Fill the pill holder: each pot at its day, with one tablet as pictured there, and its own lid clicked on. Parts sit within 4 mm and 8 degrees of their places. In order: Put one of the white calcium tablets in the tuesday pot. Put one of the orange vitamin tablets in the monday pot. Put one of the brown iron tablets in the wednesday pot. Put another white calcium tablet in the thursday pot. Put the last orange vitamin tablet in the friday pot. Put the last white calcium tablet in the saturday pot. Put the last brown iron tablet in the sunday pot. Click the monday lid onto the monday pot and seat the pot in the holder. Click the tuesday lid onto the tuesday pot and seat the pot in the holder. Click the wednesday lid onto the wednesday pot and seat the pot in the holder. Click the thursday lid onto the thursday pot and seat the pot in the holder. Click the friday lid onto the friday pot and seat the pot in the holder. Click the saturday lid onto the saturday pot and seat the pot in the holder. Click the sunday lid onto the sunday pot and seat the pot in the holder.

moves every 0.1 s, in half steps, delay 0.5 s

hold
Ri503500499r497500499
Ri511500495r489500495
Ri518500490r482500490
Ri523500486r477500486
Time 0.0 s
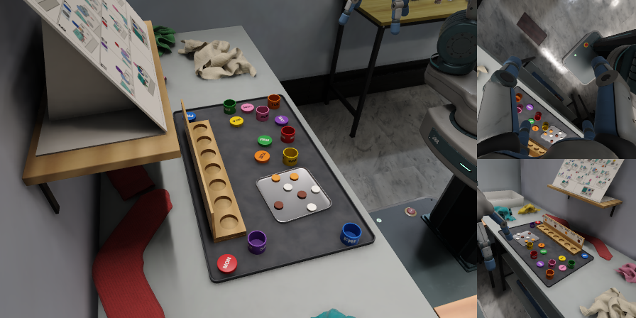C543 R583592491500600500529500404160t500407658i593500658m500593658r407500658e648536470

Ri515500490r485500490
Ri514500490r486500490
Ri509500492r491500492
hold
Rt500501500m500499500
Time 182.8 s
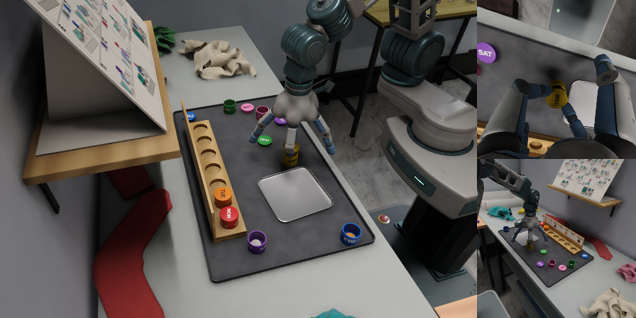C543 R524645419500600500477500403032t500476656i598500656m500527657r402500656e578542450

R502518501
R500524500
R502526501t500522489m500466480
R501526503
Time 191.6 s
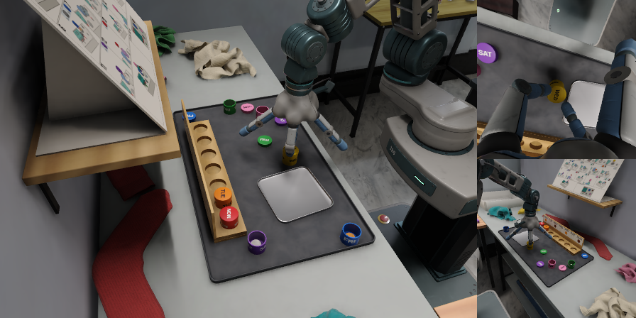C543 R524644419500600500477500403031t500475657i624500638m500525657r376500638e578543450

Rt500504500m500495500
Rt500504500m500495500
Rt500504500m500495500
Rt500504500m500495500
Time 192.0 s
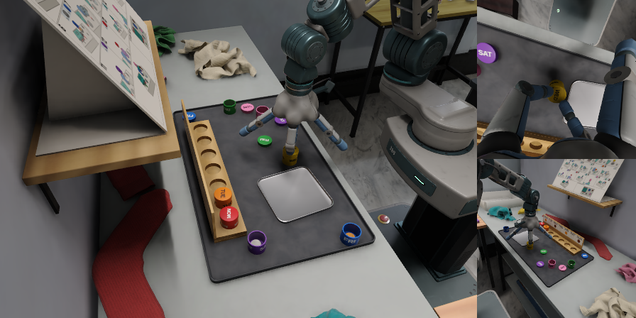C543 R524644419500600500477500403021t500480657i624500638m500520657r376500638e578543450

Rt500504500m500495500
Rt500504500m500495500
Rt500504500m500496500
Rt500505500
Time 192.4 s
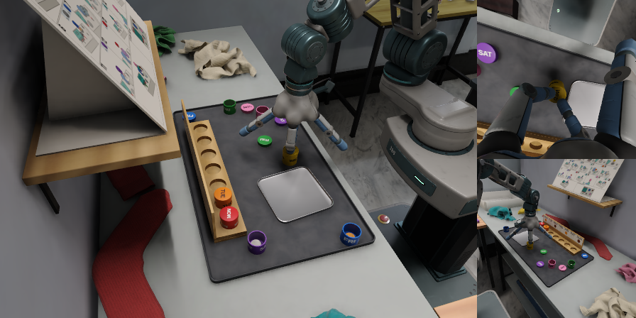C543 R524644419500600500477500403010t500485657i624500638m500514657r376500638e578543450

Rt500503499m500495498
Rt500505497i496500504m500491495r504500504
Rt500503498i495500505m500493497r505500505
R500502500i495500505r505500505
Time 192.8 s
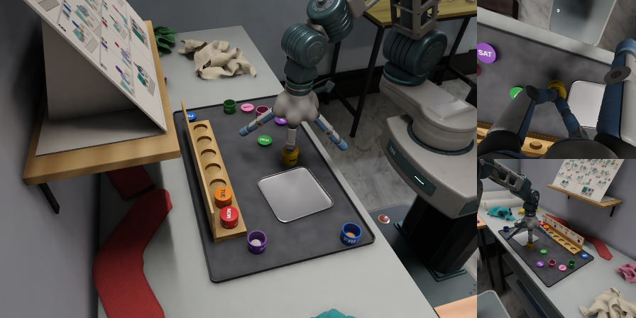C543 R524644419500600500477500403000t500489657i624500638m500508658r376500638e578543450

R500506500i496500503m500494497
R500510500r502500502
R500512500i498500501
R499520502t500507496i496500503m500489494
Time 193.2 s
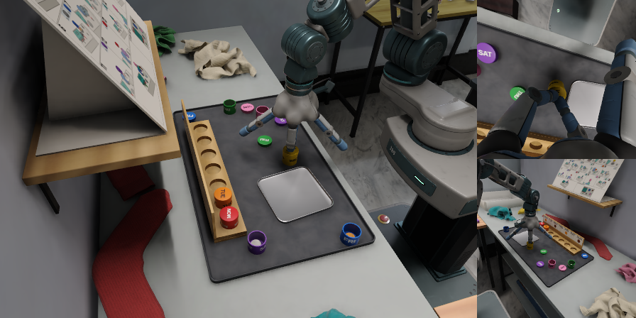C543 R524644419500600500477500403000t500492657i623500639m500507658r377500639e578543450

R499528502t500516490i494500504m500476484
R499534502t500524484i493500505m500465472r503500502
R501534503i493500505r505500504
R501534503i493500505r506500504
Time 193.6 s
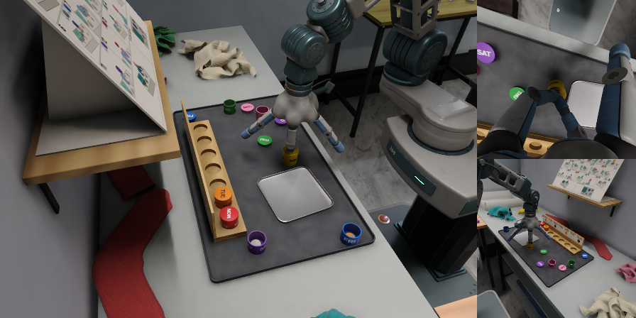C543 R524645419500600500477500403000t500491658i617500644m500506658r382500643e578543450

Ri493500504r507500505
R501528503i494500503
R501516503i496500502r506500504
R501504503i495500503
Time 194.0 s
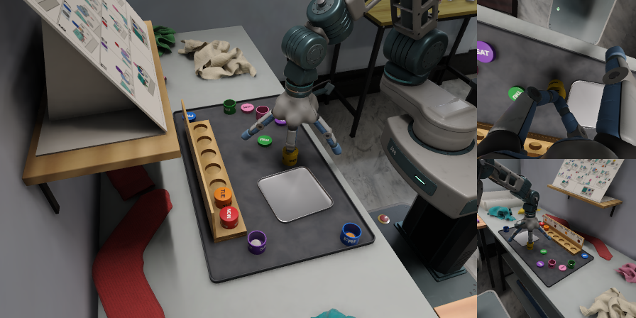C543 R524646419499600499477499403000t500493656i612500648m500505657r383500645e577543450

R503496504i495500502
R501492503
R500492500
hold
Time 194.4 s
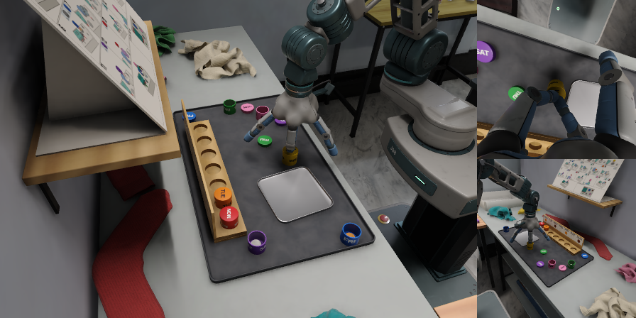C543 R524646419499600499477499403000t500493656i604500653m500505656r391500650e577543450

hold
hold
Rt500518487i502500499m500471477r499500499
Rt500500496i513500493m500493491r492500494
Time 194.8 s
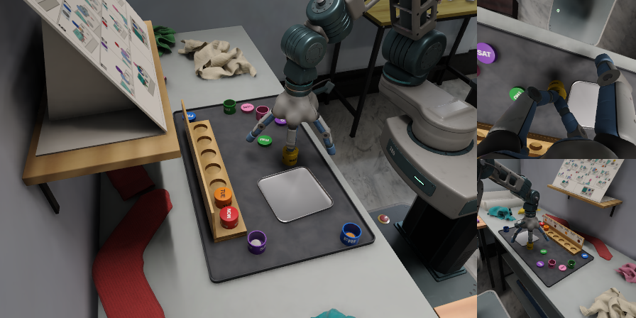C543 R524645419500600500477500403000t500493656i598500655m500505657r394500652e578543450

Rt500483500i517500490m500522500r489500492
Rt500471502i520500487m500525501r487500490
Rt500475503i516500488m500529503r488500490
Rt500487501i511500491r491500493
Ri506500495m500509501
hold
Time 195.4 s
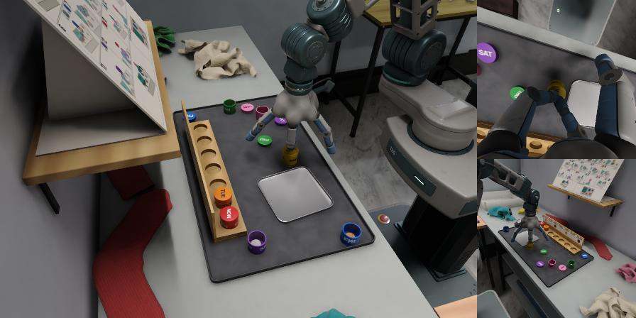C543 R524644419500600500477500403000t500492656i601500654m500505656r393500651e578542450

hold
hold
R500506500t500501500m500499500
R500512500
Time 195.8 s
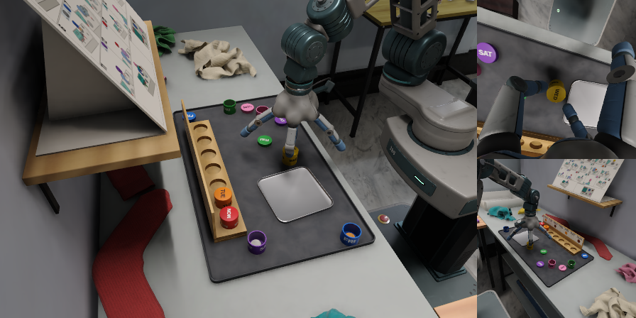C543 R524644419500600500477500403049t500465657i621500640m500533657r378500640e578542450

R500518500
R500520500
R500516500
R500510500
hold
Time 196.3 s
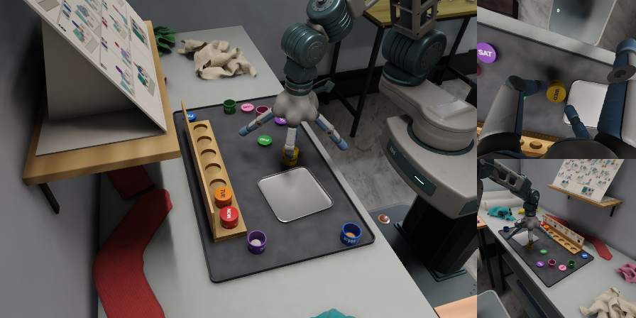C543 R524645419500600500477500403052t500465657i624500638m500535658r376500638e578542450

hold
hold
Rt500504500m500495500
hold
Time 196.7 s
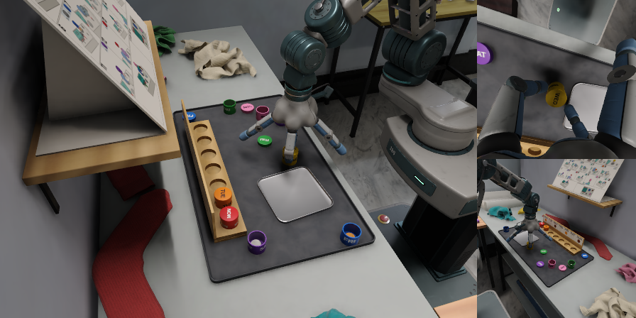C543 R524648419500600500477500403050t500466657i624500638m500535658r376500638e576543449

Rt500504500m500495500
Rt500504500m500495500
Rt500504500m500495500
Rt500504500m500495500
Rt500501500m500498499
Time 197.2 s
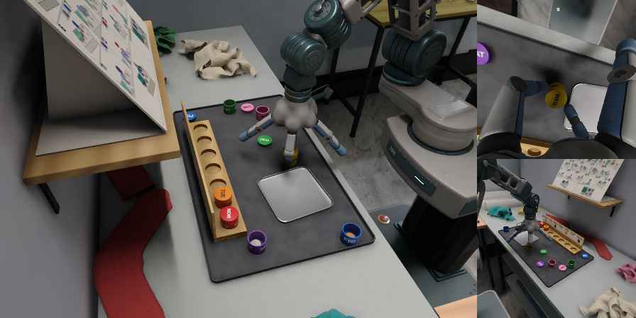C543 R524649419500600500477500403046t500468657i624500638m500533658r376500638e576543449

Rt500509496i497500503m500485493r502500502
Rt500518491i493500506m500472485r505500504
Rt500524487m500464478r507500506
R500498500t500522488i493500505r507500506
R500494500i493500505r507500505
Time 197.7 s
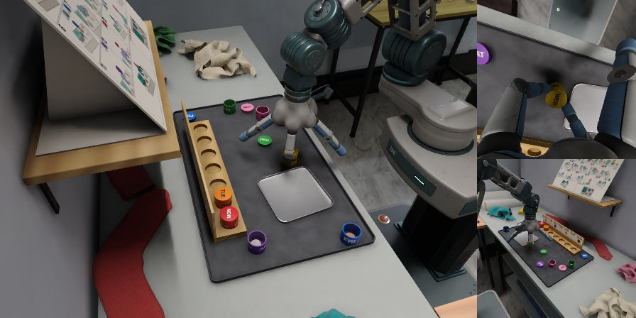C543 R524649419500600500477500403036t500472658i624500638m500527658r376500638e576543449

R500486500i493500505r507500505
R500476500i493500505r507500505
R500472500i493500505m500464478r507500505
R500474500t500521490i493500504r507500505
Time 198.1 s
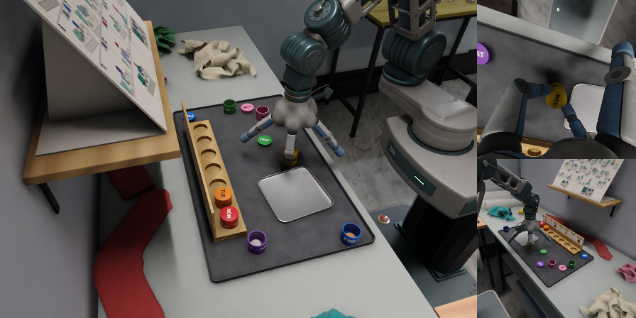C543 R524649419500600500477500403032t500474656i619500642m500526657r380500642e576543449

R500482500i493500504r506500504
R500488500i492500504r503500501
Ri492500504r499500499
R500498500r500500499
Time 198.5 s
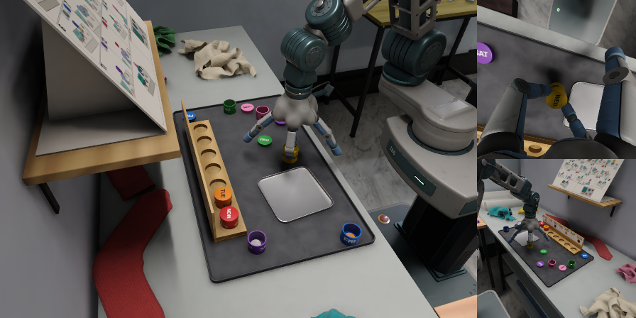C543 R524646419500600500477500403032t500475656i611500648m500526657r388500648e577543450

Rr504500502
hold
Rr506500503
R500498500
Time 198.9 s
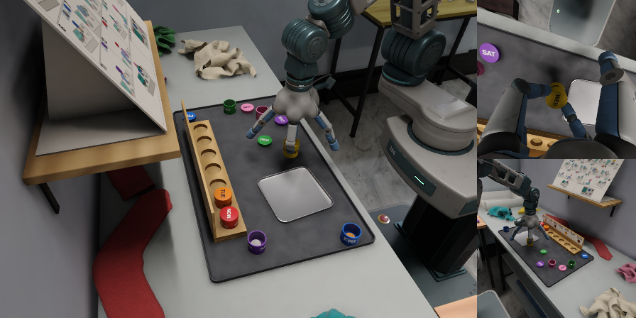C543 R524642419500600500477500403032t500475656i603500653m500526657r396500653e579542451

R500488500
R498476499
R493460496500498500500
R482448491501494498500
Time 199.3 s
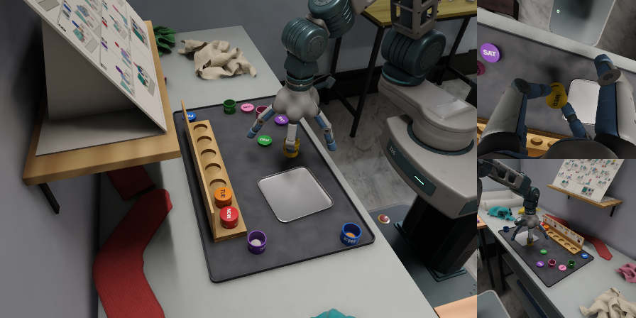C543 R524642419500600500477500403032t500475656i598500656m500526657r398500654e579542451

R458446477500490500500
R437452465500488500500
R421466457500488500500e435522464
R414480453500490500500e426534459
